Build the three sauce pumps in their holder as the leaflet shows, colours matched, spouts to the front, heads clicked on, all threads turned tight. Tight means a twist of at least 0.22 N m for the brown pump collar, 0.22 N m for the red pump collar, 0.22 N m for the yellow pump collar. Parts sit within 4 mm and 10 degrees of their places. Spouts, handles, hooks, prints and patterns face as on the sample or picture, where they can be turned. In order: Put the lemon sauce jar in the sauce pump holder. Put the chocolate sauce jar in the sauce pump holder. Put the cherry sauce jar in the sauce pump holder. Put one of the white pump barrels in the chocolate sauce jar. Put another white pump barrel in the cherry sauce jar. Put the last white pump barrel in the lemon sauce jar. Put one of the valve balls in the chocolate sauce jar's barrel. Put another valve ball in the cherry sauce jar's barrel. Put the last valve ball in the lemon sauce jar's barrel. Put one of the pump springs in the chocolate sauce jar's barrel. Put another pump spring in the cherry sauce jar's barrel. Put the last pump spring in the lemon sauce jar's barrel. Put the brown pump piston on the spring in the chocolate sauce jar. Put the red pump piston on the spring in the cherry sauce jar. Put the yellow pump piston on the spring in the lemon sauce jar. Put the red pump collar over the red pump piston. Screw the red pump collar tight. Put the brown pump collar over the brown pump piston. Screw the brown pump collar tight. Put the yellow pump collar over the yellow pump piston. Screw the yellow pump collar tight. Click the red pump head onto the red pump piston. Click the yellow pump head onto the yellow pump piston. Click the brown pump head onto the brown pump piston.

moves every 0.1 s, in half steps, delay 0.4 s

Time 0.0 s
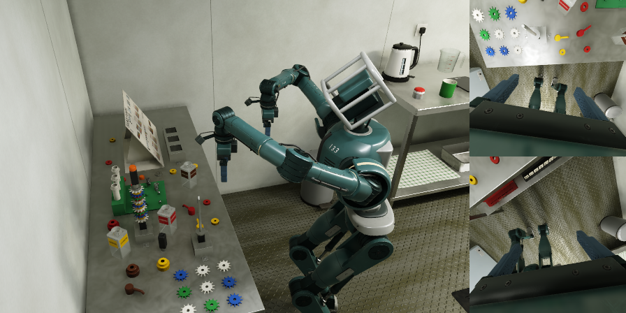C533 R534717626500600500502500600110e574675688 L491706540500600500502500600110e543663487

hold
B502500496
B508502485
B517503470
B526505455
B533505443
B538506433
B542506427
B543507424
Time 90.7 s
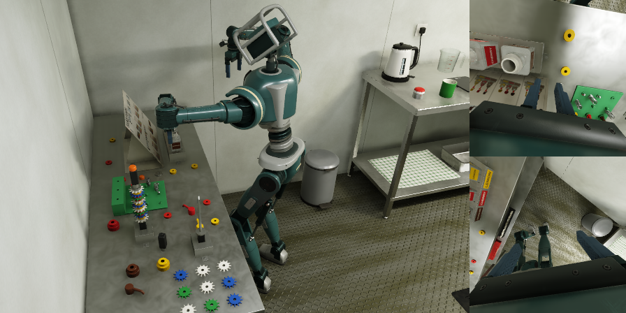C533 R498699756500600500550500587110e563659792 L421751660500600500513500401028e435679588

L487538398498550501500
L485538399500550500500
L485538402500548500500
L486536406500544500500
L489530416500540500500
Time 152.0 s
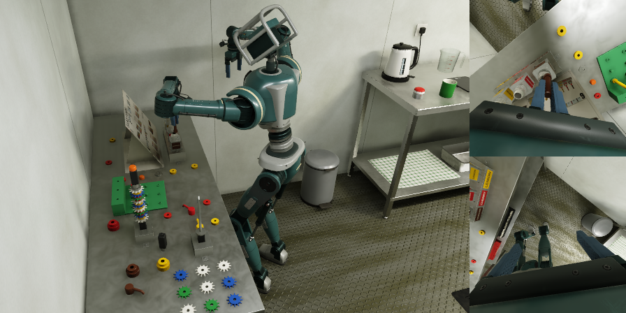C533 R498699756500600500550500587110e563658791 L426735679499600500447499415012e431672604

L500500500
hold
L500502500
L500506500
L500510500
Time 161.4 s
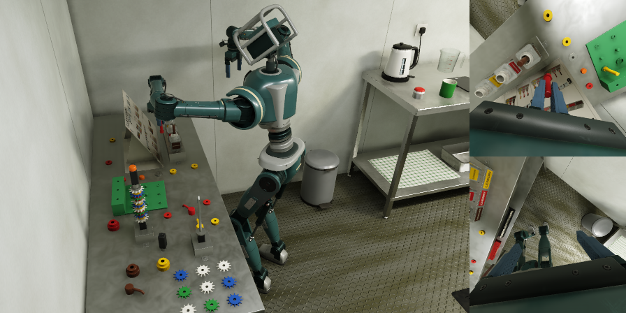C533 R498699756500600500550500587110e563658792 L411731674500600499447499415012e431673600

L516534551503500500500
L506542523
L502530506
hold
hold
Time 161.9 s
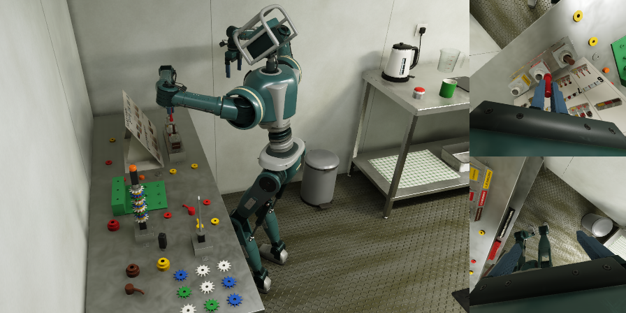C533 R498699756500600500550500587110e563658792 L419730699500600499447500415012e430671623

hold
hold
hold
hold
L492500512
L484504521
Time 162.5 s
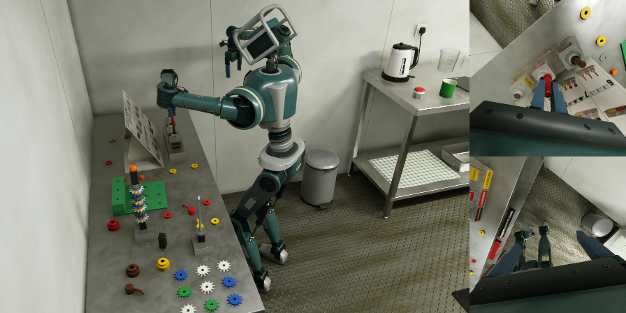C533 R498699756500600500550500587110e563658792 L420735701500600500447500415012e429673626

L485508523
L489512514
hold
hold
hold
L500500500
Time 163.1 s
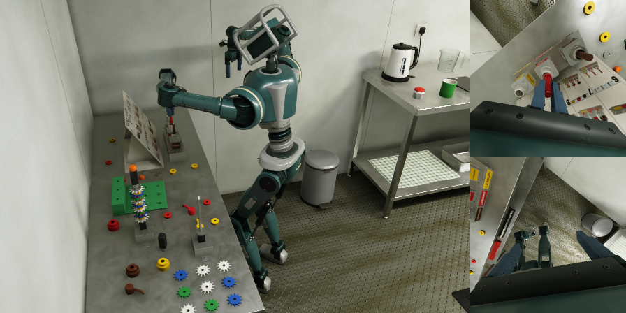C533 R498699756500600500550500587110e563658792 L417736704500600500446500416012e430674630

L500504500
L500510500
L501512502
L500512503
L498512501
L500514500
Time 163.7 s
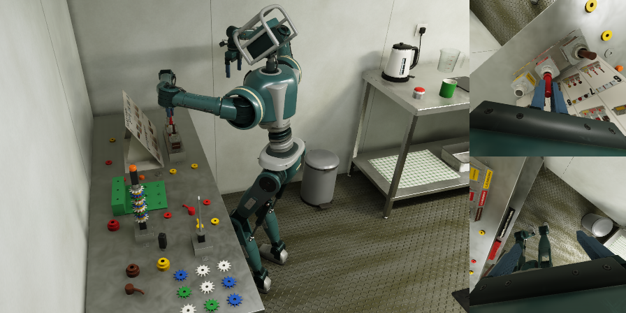C533 R498699756500600500550500587110e563658792 L417738705500600500447500415012e430675630

L500514500
L500516500
L500516500
L500516500
L498516501
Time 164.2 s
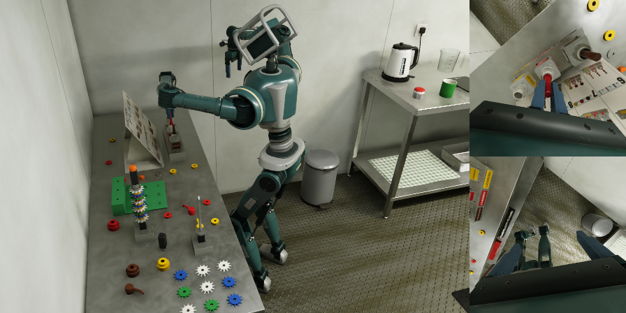C533 R498699756500600500550500587110e563658792 L417740705500600500447500415012e430676631

L498518501
L499518498
L499518498
L499514498
hold
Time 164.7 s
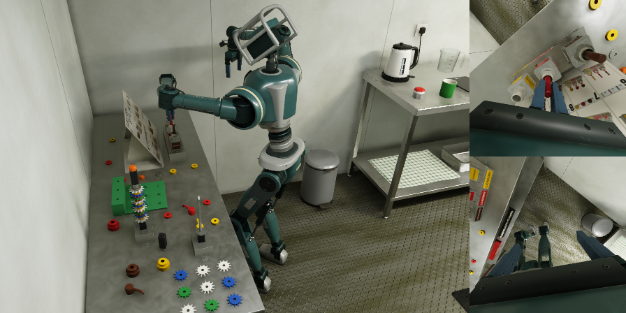C533 R498699756500600500550500587110e563658792 L417743705500600500447500415012e430678631

hold
L500500500
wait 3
L500500500500500500514
hold
hold
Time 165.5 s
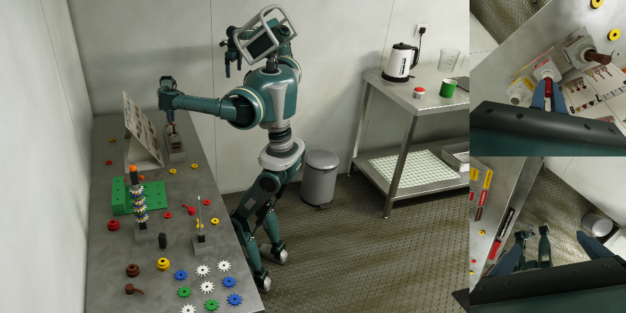C533 R498699756500600500550500587110e563658792 L417745705500600500447500415012e429679631

hold
hold
L500486500
L500464500
L495436491
L490416478500500500504
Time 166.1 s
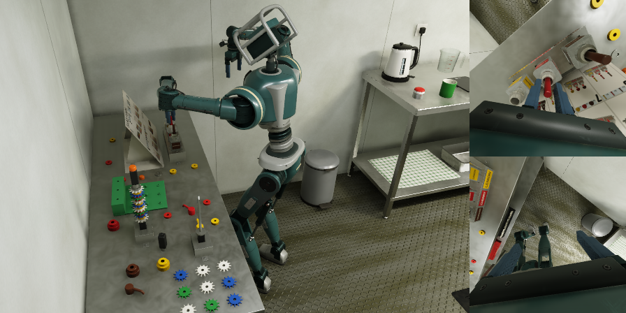C533 R498699756500600500550500587110e563658792 L417745705500600500447500415026e429679631

L478428448
L470458419
L461488398
L458506390
L458514390
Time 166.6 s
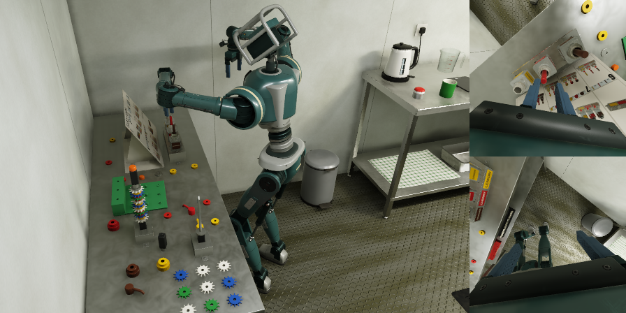C533 R498699756500600500550500587110e563658792 L415730700500600500446500416030e430672626

L459520389
L459522392e517510419
L458526390
L459528392
L460534391
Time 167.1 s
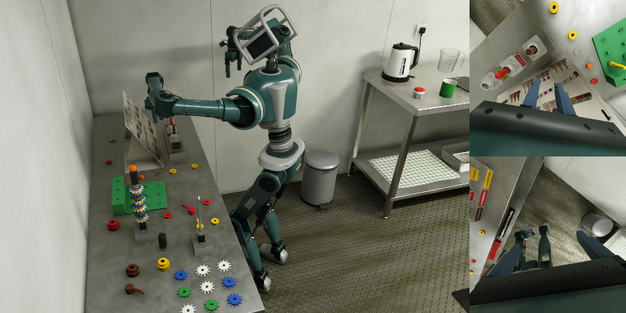C533 R498699756500600500550500587110e563658792 L405730675500600501447501415030e430673606

L460538393
L460540396
L460540396
L460542396
L462544399e522512467
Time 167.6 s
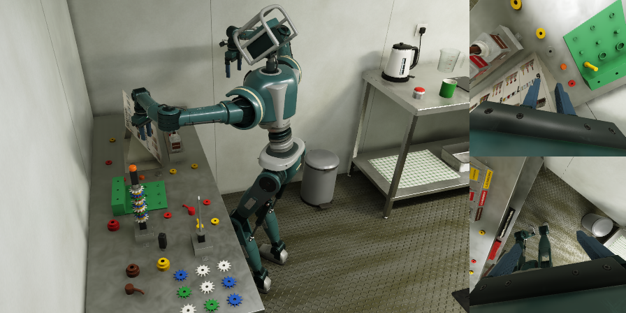C533 R498699756500600500550500587110e563658792 L395738647500600501446501416030e436678585

L464548408e515510477
L473550429498500501500e510508487
L485550463e500512497
L494536487
L499516498
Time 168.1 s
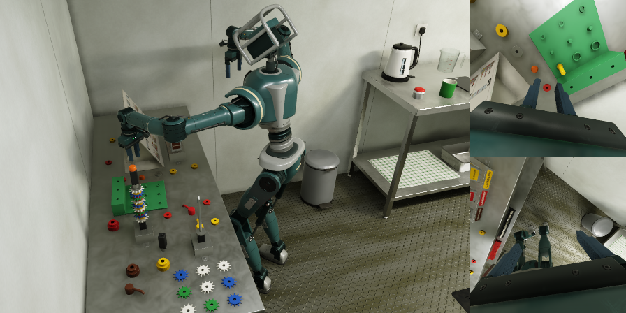C533 R498699756500600500549500587110e563658792 L385749620500600501446501416030e442683574

hold
L500500500
hold
hold
hold
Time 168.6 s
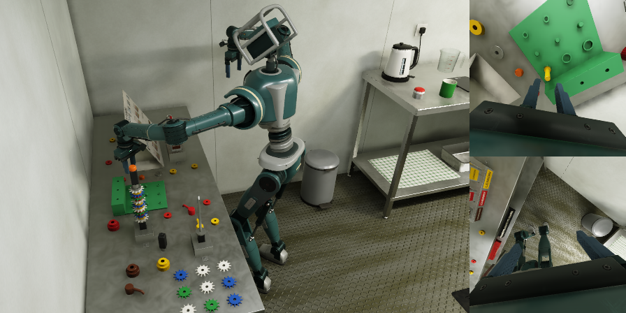C533 R498699756500600500550500587110e563658792 L382758613500600500446500416030e443685573

L502520499
L502542499
L502558499
L501558502
L501546502
L500532500
L500516500
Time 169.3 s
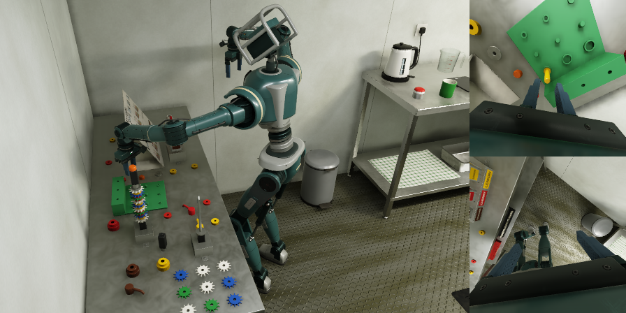C533 R498699756500600500550500587110e563658792 L382762613500600500447500415030e443686573

L500506500
hold
L500500500500500500470
hold
hold
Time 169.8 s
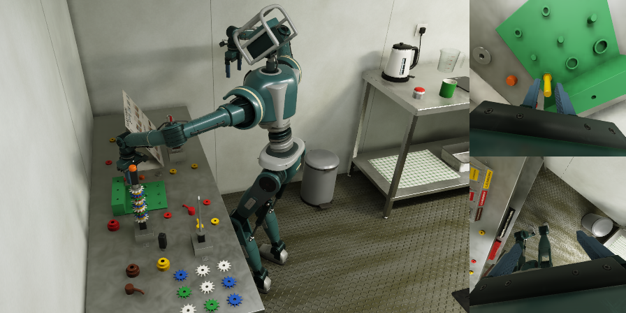C533 R498699756500600500550500587110e563658792 L382772613500600500447500416030e442689575

hold
hold
hold
L500488500
L500468500
